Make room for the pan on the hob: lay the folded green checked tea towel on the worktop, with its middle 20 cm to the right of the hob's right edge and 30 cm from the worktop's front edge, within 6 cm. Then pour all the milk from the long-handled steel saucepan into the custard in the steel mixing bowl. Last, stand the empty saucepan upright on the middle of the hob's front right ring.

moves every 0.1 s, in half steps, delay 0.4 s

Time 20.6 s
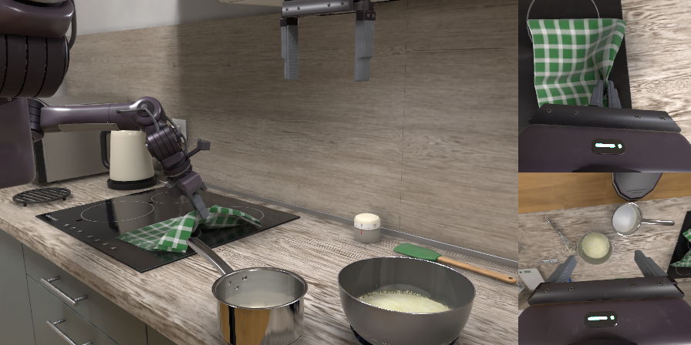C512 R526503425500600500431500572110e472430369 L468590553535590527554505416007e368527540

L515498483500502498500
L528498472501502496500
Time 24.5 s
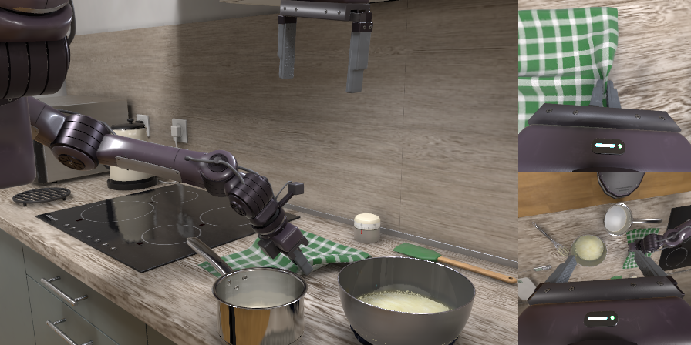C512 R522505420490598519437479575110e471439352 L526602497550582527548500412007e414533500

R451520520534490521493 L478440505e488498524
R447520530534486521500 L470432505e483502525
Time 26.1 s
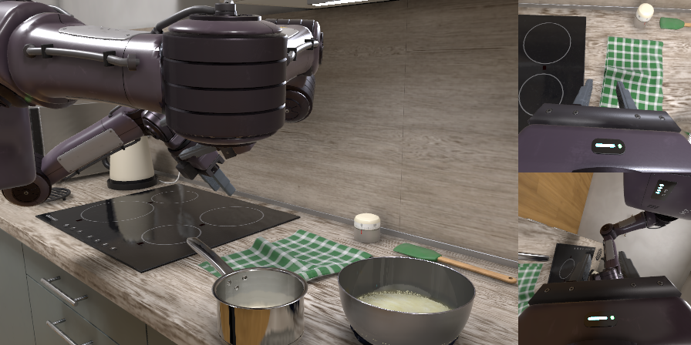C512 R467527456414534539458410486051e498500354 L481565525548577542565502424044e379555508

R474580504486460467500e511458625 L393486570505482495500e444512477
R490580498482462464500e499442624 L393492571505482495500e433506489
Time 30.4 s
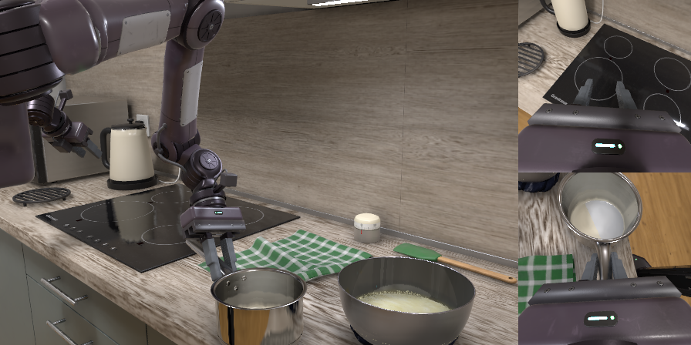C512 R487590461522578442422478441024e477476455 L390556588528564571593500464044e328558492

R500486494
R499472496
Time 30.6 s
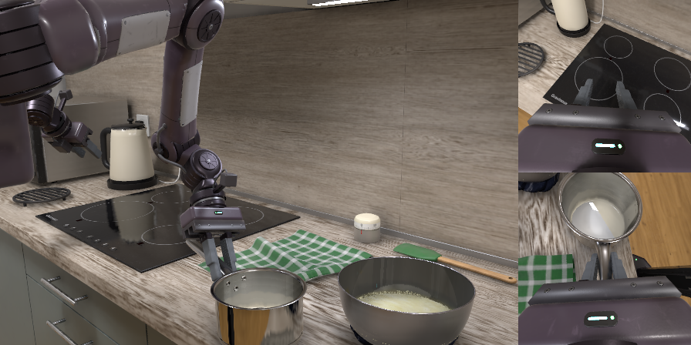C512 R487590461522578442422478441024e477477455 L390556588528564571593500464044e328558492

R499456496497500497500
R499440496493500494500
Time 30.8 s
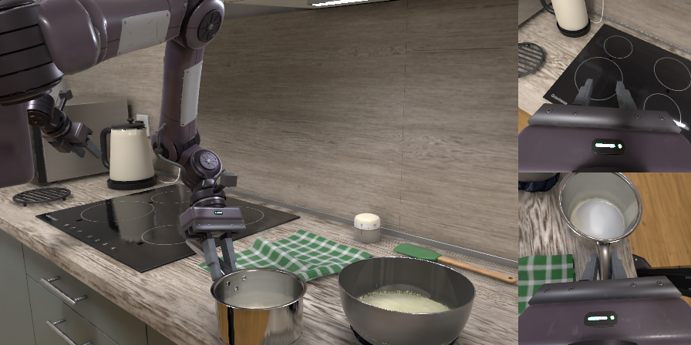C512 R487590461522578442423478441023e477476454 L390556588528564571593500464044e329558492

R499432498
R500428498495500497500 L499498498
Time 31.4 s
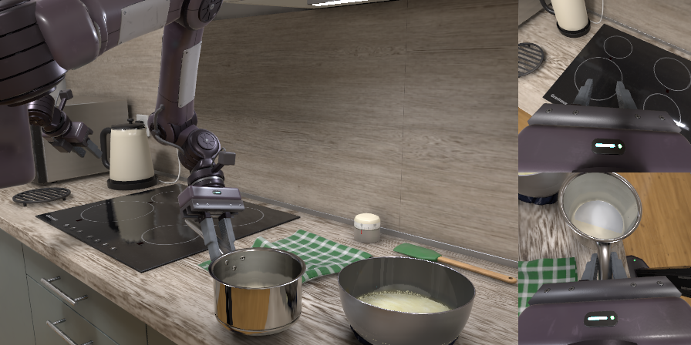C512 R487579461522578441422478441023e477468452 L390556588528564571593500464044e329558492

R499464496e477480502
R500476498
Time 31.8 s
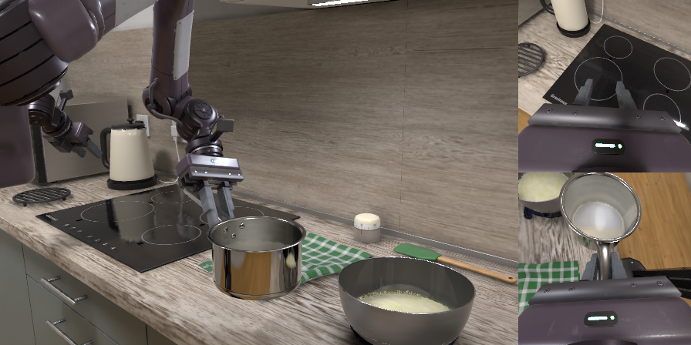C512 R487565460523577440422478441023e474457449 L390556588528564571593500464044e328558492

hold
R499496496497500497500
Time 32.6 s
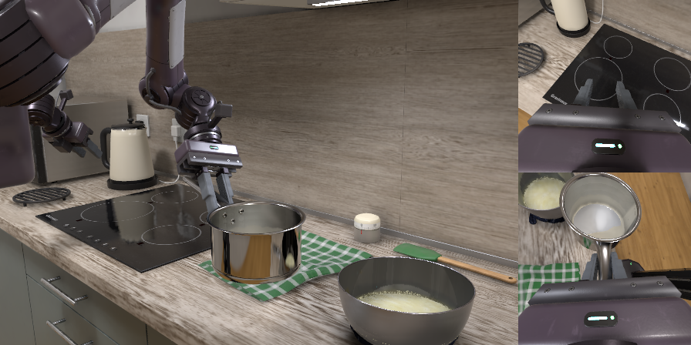C512 R487560460524576440422478441023e471453448 L390556588528564571593500464044e328558492

R573484506513488481500
R587482508516486477500
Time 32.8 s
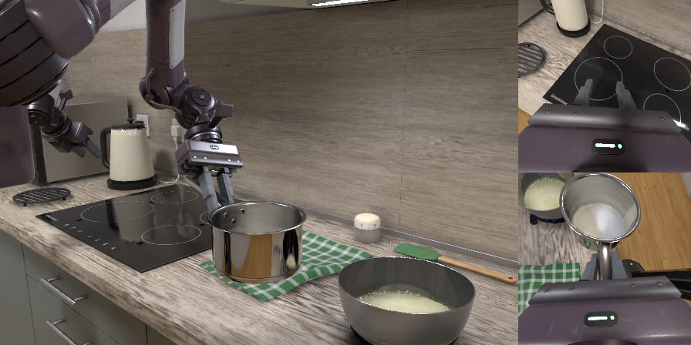C512 R488559461526576440423479440023e471453448 L390556588528564571593500464044e329558492

R597480509517486473500e528492470
R599482509519486474500e544502464
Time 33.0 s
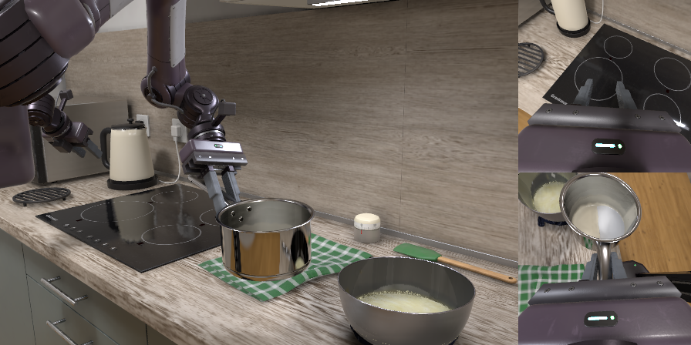C512 R492559461529576443423483438023e472452447 L390556588528564571593500464044e329558492

R601484508519486474500e550506457
R603484508521486476500e551510453
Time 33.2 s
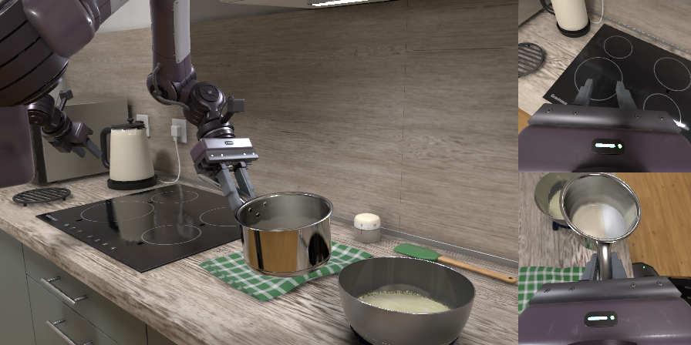C512 R499558462537577449426492434023e473450445 L390556588528564571593500464044e329558492

R601484508521486476500e553514448
R596484506521486476500e551518445
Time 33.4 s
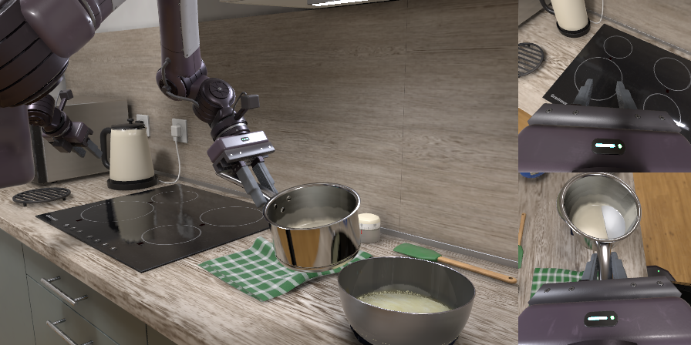C512 R510556464547577457429504429023e476449441 L390556588528564571593500464044e329558492

R584488503522488477500e545520447
R570488502524492479500e538518450
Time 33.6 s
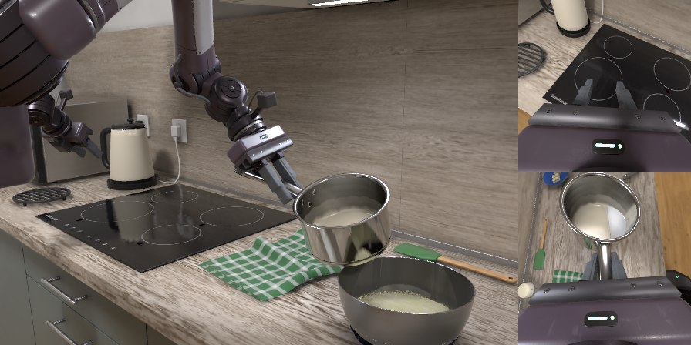C512 R521555465556576467435516426023e482449435 L390556588528564571593500464044e328558492

R550490498524494479500e530516456
R532490496524496477500e526518461
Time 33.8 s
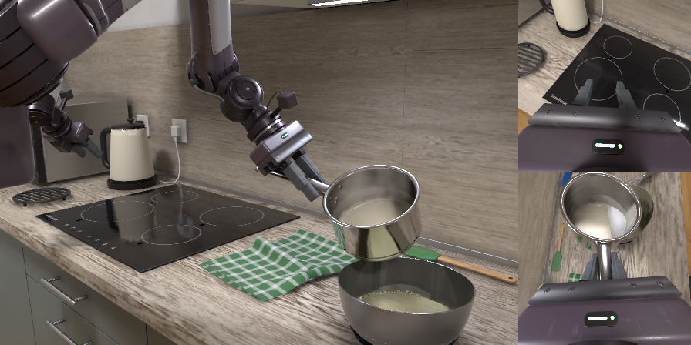C512 R535553466565573480443530424023e491451425 L391556588528564571593500464044e328558492

R512492493524498477500e525524465
R498494491526500478500e524528469
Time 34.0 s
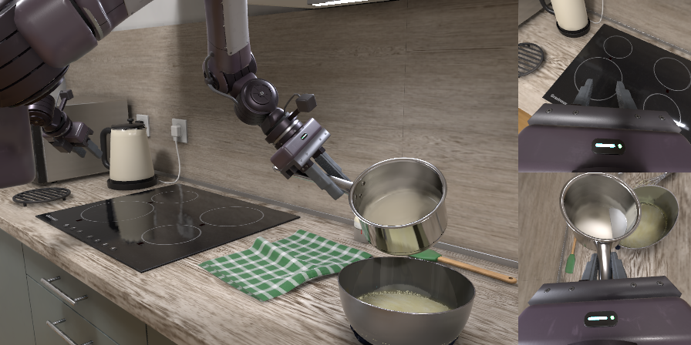C512 R544553467571570490449541425023e495453419 L391556588528564571593500464044e329558492

R492498490528502478500e523532473
R490498489528500478500e522536477
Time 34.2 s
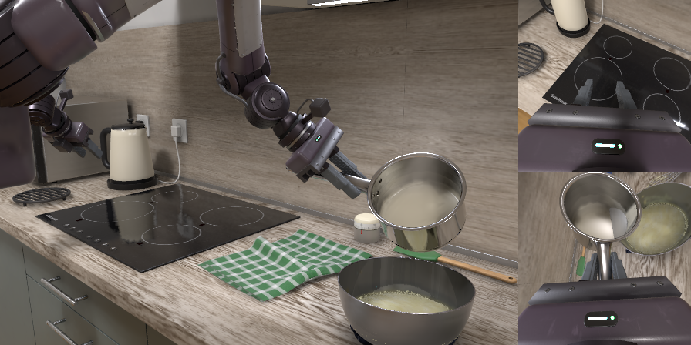C512 R549552466576565498454551428023e498455414 L391556588528564571593500464044e328558492

R491500487524500479500e520538478
R491500487523500481500e520542480
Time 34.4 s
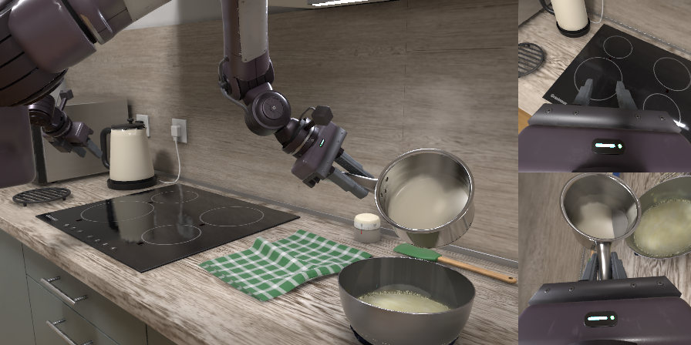C512 R550552466580561503458559432023e500456411 L391556588528564571593500464044e328558492

R491502487521500481500e519548482
R491502487521500483500e516548486
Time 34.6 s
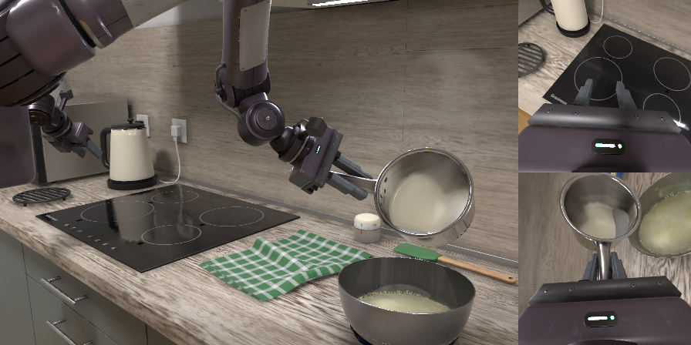C512 R550552465584554509462569439023e502460408 L390556588528564571593500464044e328558492

R491502487519502484500e512550485
R491500487517502484500e512550478
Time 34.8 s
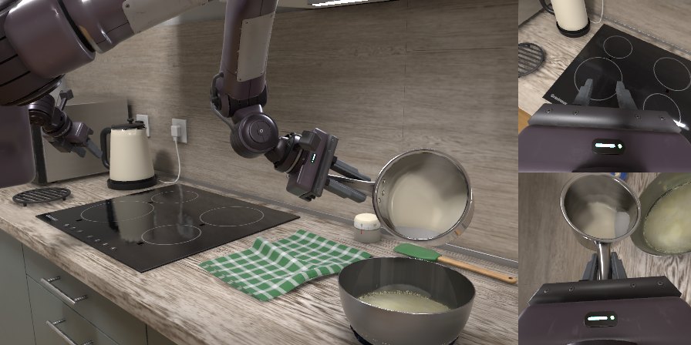C512 R549553464587547514467577446023e505464405 L391556588528564571593500464044e329558492

R491502487516500486500e511548474 Le503498503
R492500483516500486500e503548472
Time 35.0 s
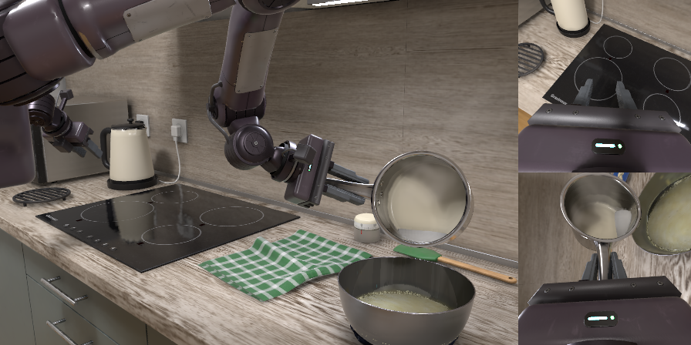C512 R548554462590539519473585454023e508472401 L391556588528564571593500464044e328558492

R491500485516500486500e504546478
R491496487517502484500e502536486
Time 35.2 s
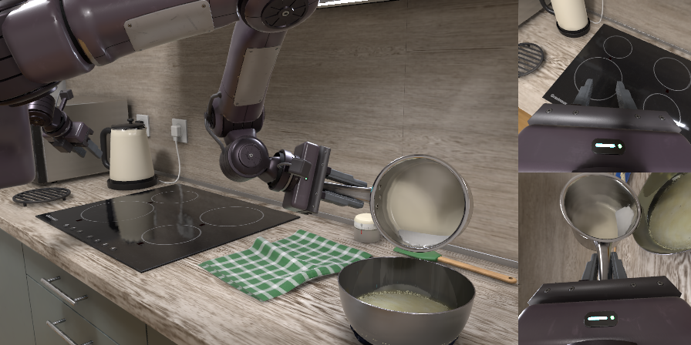C512 R547554461592534521476588459023e508474400 L391556588528564571593500464044e328558492

R489500487516500486500e502534490 Le500500506
R488500484516500486500
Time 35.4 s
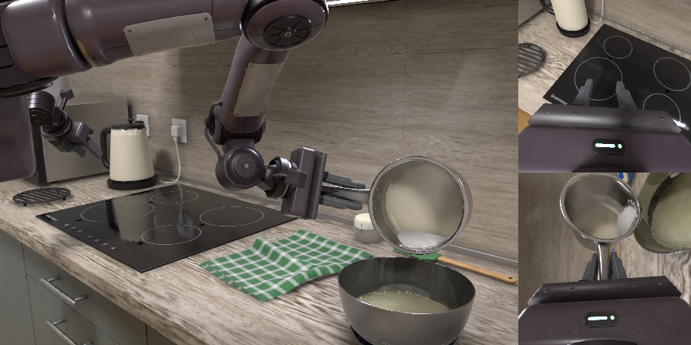C512 R546555460593529523480592465023e510479397 L391555588528564571593500464044e327556491

R487498486516500486500
R489494485517500484500
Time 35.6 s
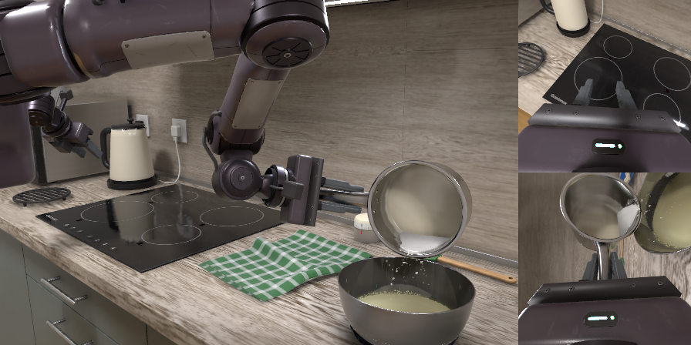C512 R546555459594523524484594471023e510484393 L391556588528564571593500464044e329558491

R488496482517500484500
R488496482519500484500
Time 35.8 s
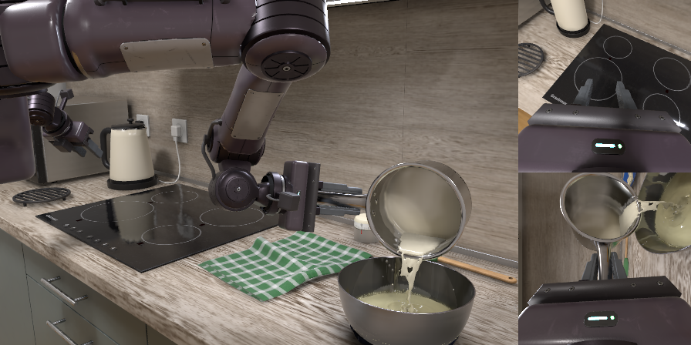C512 R545556457595518525488597477023e510488392 L391555588528564571593500464044e328557491

R488494482519500484500
R488494484519498484500
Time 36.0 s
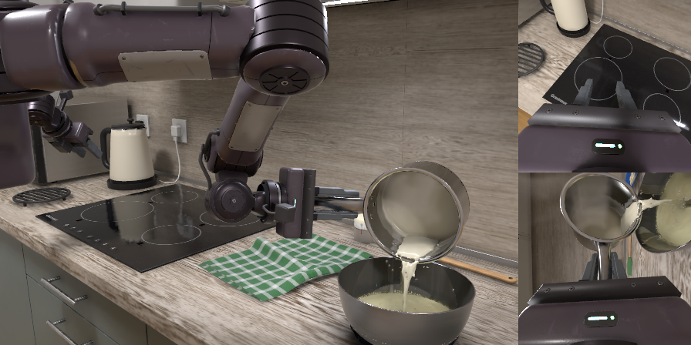C512 R543556456596512526492598483023e510491390 L391556588528564571593500464044e329558492

R489494485516498488500
R491494487511500488500
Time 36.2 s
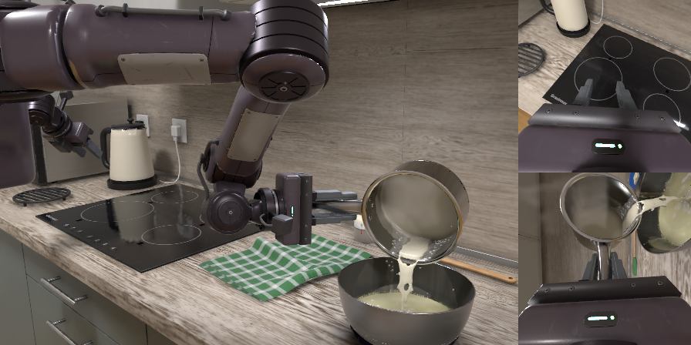C512 R542556454596503527499600492023e510494389 L391556588528564571593500464044e329558492

R492494490509500490500
R493494494506500493500
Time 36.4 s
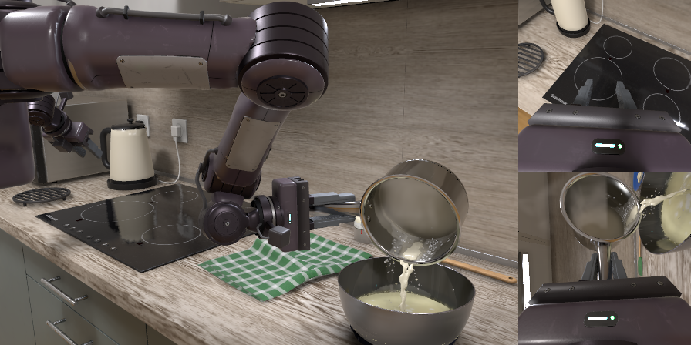C512 R541556453596498527503600497023e510495389 L391556588528564571593500464044e329558492

hold
hold
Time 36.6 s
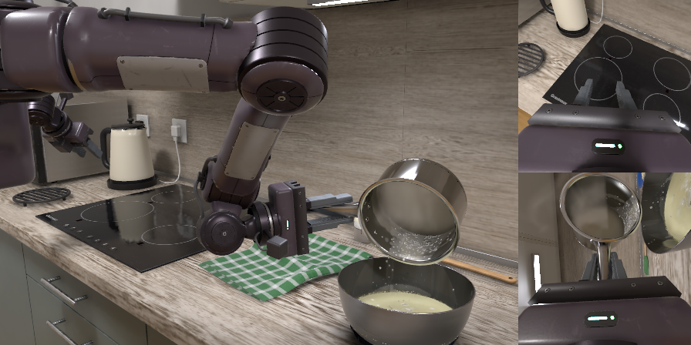C512 R540556451596493527506600504023e510496389 L391556588528564571593500464044e329558492

hold
R499496498500500494500
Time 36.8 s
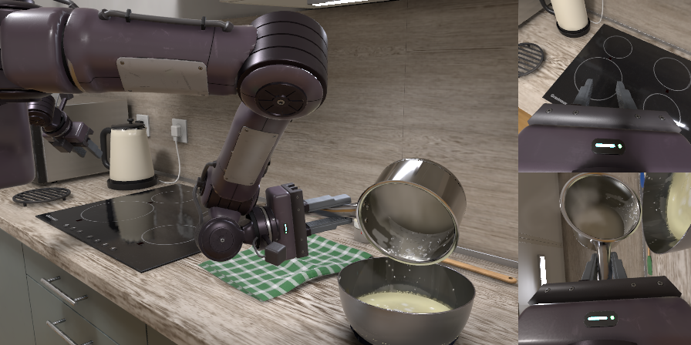C512 R540556450596489527509599507023e510497389 L391556588528564571593500464044e329558492

hold
R498496500
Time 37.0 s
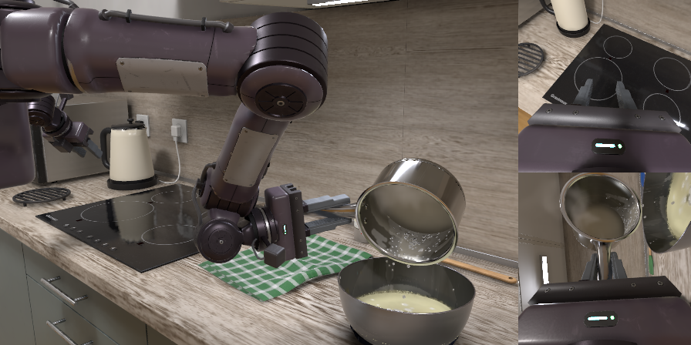C512 R539556450596489527509599508023e510497389 L391556588528564571593500464044e329558492

hold
R500494502496500499500
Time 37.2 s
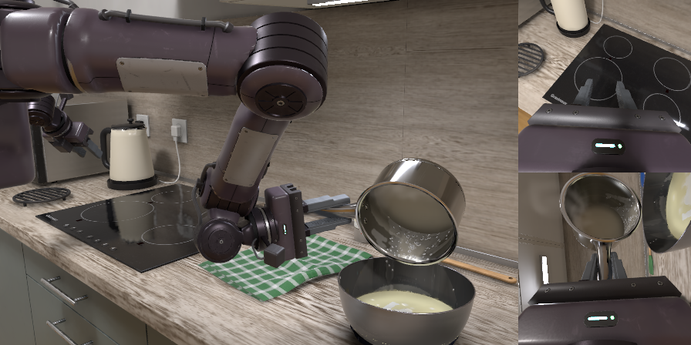C512 R539556450596489527509599508023e510497389 L391556588528564571593500464044e329558492

R503492505491500502500
R506490510486500505500
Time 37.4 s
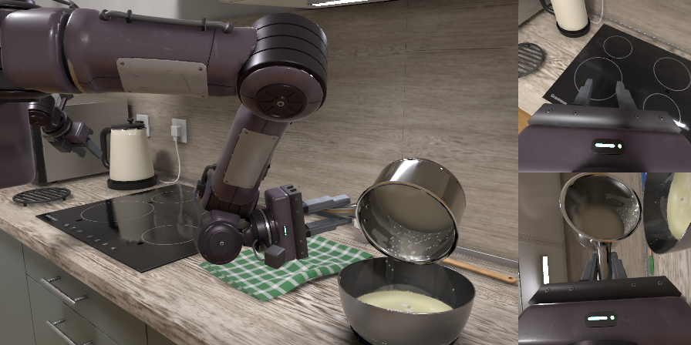C512 R539556450596488527510599508023e510497390 L391556588528564571593500464044e329558492

R509490515481500510500
R513488522474500514500
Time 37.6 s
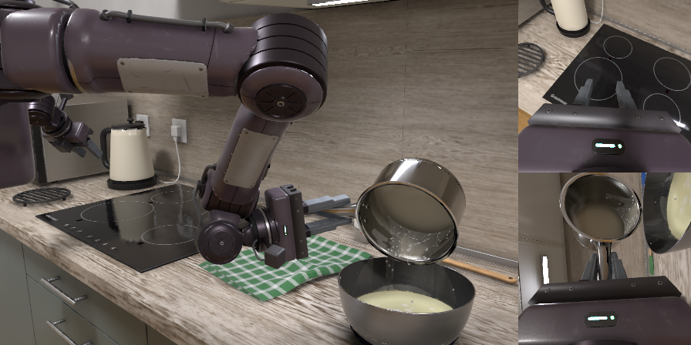C512 R539556450596488527510599508023e510497390 L391556588528564571593500464044e329558492

R516486527467500516500
R511486530464500518500
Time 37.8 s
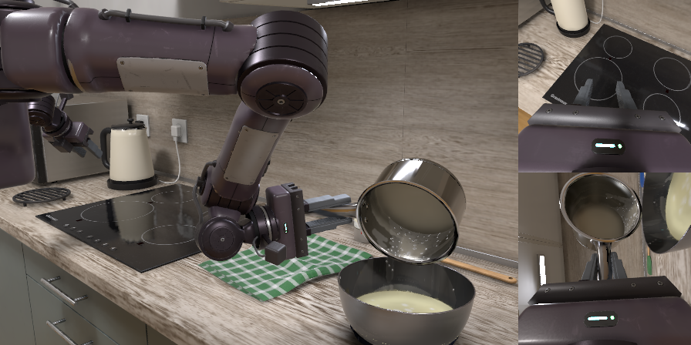C512 R540555451596493527507600504023e510495389 L391556588528564571593500464044e329558492

R503484530464496518500e496446524
R488482530465490516500e495428526 Le499498504
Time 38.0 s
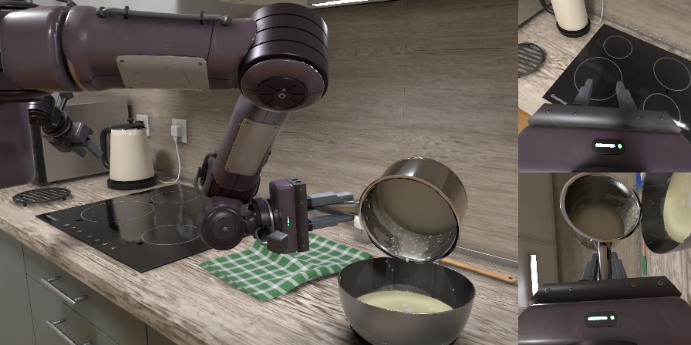C512 R541555452596498527502600498023e510494389 L391556588528564571593500464044e329558492

R469482531464484513500e493440513
R448486532462476513500e493468494 Le505502505
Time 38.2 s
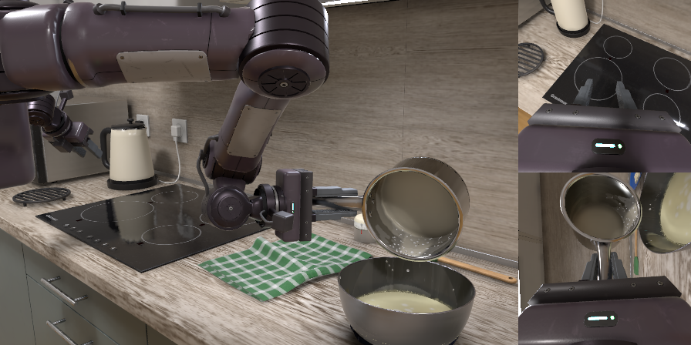C512 R544554456595513527492598482023e510489389 L391556588528564571593500464044e329558492

R434484532464472511500e491482494
R423488536463468509500e494486507 Le513516514
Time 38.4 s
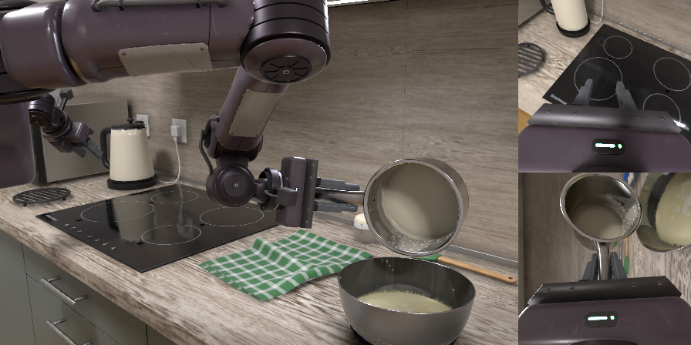C512 R544554459594522526485595472023e510485391 L391556588528564571593500464044e328558491

R421486542463466507500e494474525
R416492544462464505500e491464543
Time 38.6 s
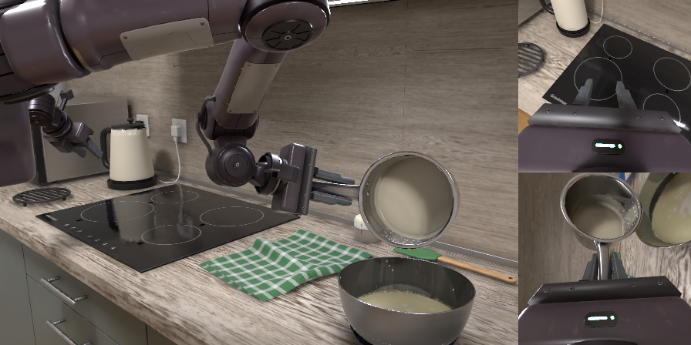C512 R541552463590533528480589458023e509478392 L391556588528564571593500464044e327556490

R418492545463464501500e486456562
R420498545461464498500e483464574
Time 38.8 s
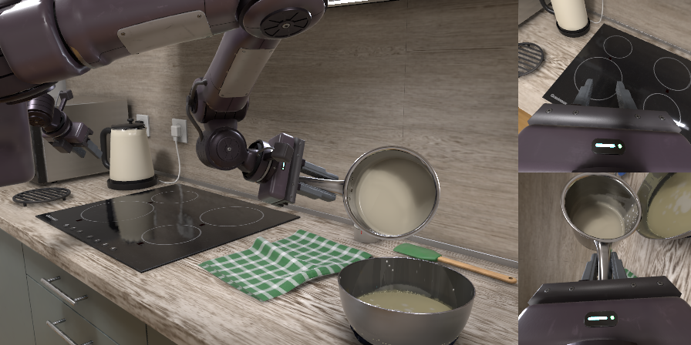C512 R534551466584544533480580444023e509476390 L390556588528564571593500464044e328557491

R420500547462464496500e480472579
R419504551462464494500e468466591
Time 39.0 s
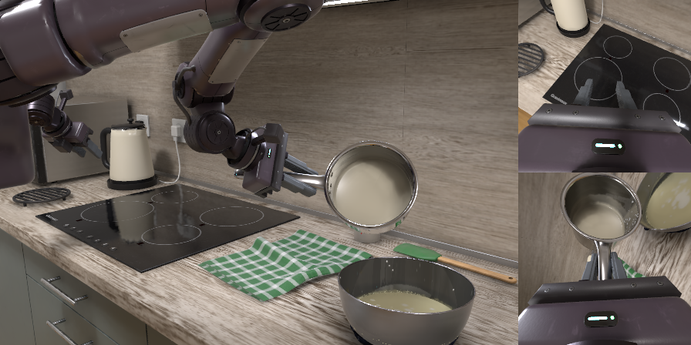C512 R525551471577553537485570431023e508473393 L391556588528564571593500464044e329558492

R421510552461464490500e456462598
R422514554464464487500e440460604
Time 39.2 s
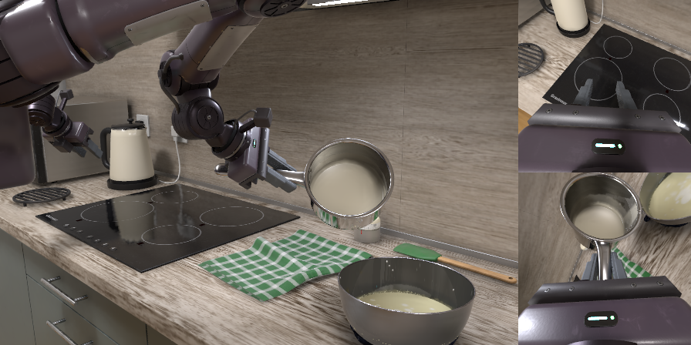C512 R516550476569561539494559419023e507468399 L391556588528564571593500464044e329558492

R422518554467464485500e432470602
R420520554465464483500e426484601
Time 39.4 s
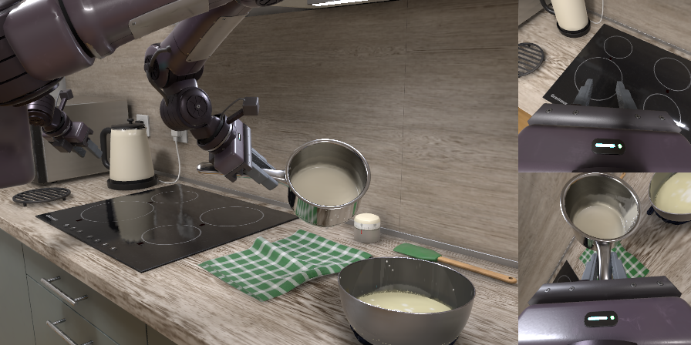C512 R505551483562569538509542410023e503463413 L390556588528564571593500464044e329558492

R418526555466464481500e412488599
R417530557470462480500e406500591
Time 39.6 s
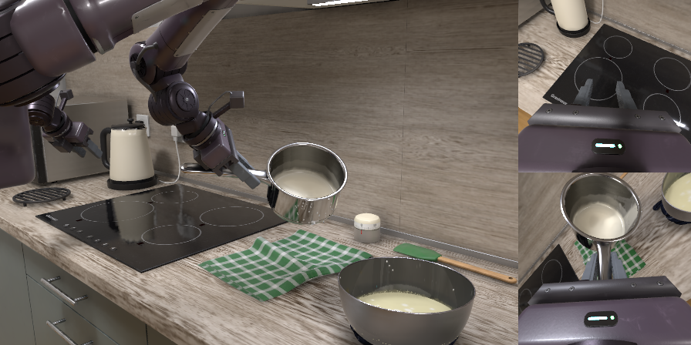C512 R499552488559572536519531407023e500461419 L391556588528564571593500464044e329558492

R417532559474460479500e414516579
R414534560480456482500e434538565
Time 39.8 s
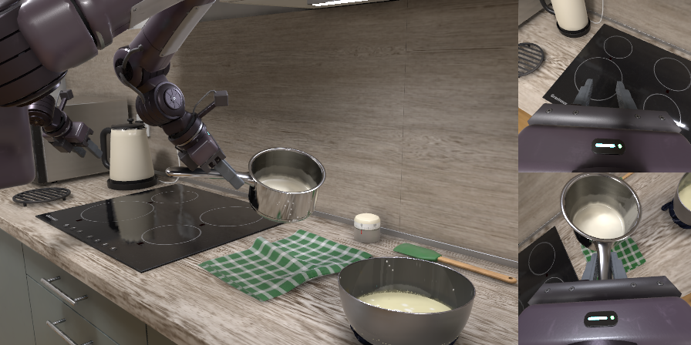C512 R491555495557575534533517407023e492458430 L390556588528564571593500464044e329558492

R411538564486454484500e443544553
R411540566493452488500e463554540
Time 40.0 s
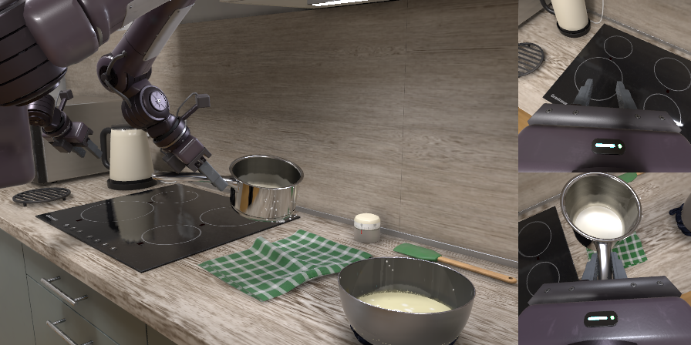C512 R479559503557576531550498413023e478458446 L390556588528564571593500464044e329558492

R410540570498450493500e493574527
R417542567501452496500e512584516
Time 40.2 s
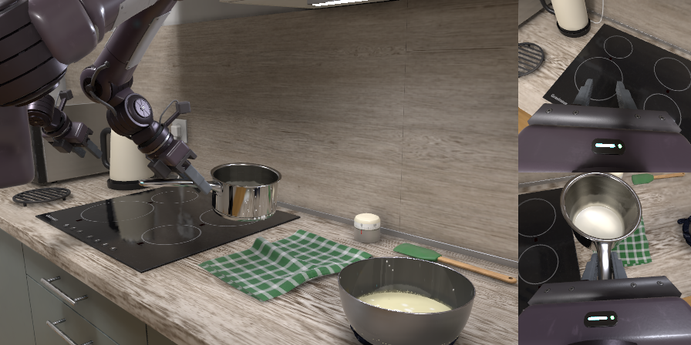C512 R472562508557576531559488420023e473459450 L390556588528564571593500464044e329558492

R427546560502458499500e512584509
R444546548502468499500e511574505
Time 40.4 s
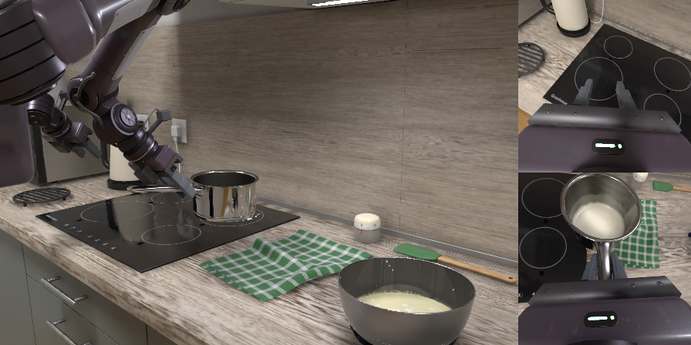C512 R463567516554576536572480434023e467464457 L390556588528564571593500464044e329558492

R460542535500478500500e508566502 Le497498503
R477536519500488500500e507556498 Le510510511
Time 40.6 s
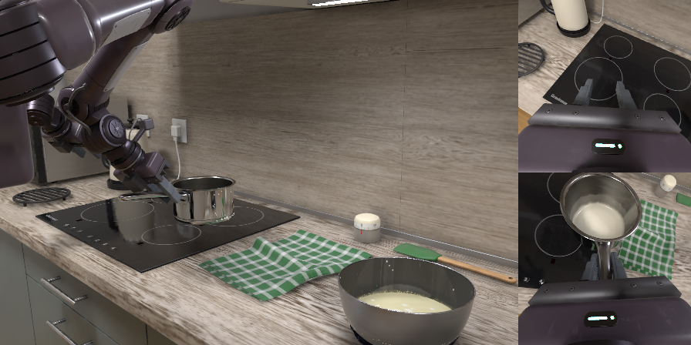C512 R450573526546576546585477454023e466477461 L390556588528564571593500464044e329558492

R488532507502494500500e510550494 Le514512510
R500516502e509532496
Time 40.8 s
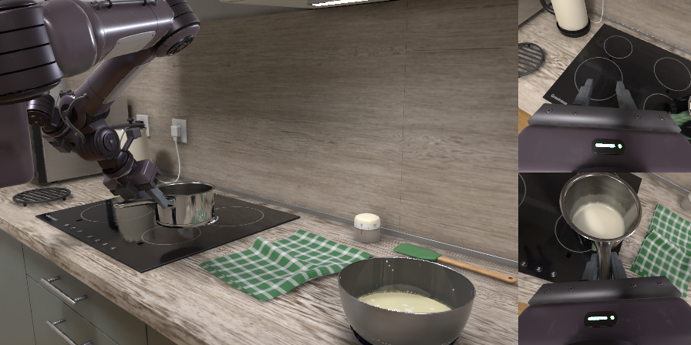C512 R444578531540576551591477465023e467481461 L390556588528564571593500464044e329558492

R501512496e509526496
R500508494e503520497
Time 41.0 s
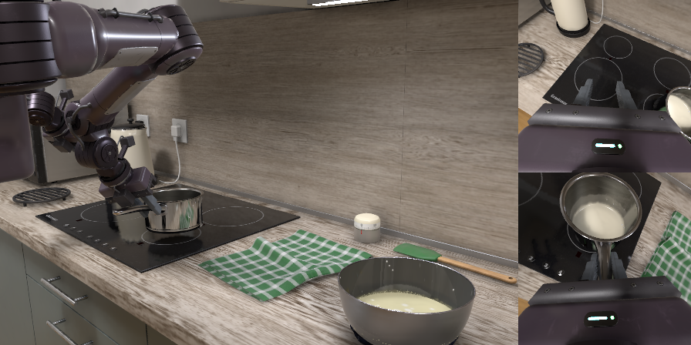C512 R439584536534577554594476475023e467492461 L390556588528564571593500464044e329558492

R501504496498500500500e505516497
R500502498498500501500e507510498
